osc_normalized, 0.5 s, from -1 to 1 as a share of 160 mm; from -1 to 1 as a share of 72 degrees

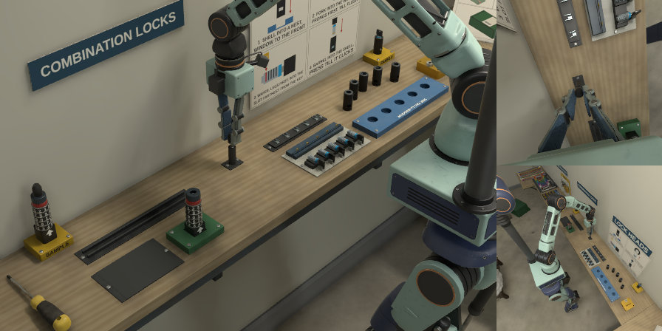R 502 211 88, -1 1 -100, -100 0 1, 18. Base. Camera -614 1270 1154, 57 -56 -60, -71 -71 0

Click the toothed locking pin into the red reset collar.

[0.000, 0.000, 0.068, 0.000, 0.000, 0.000, 0.87, 0.000, 0.000, 0.000]
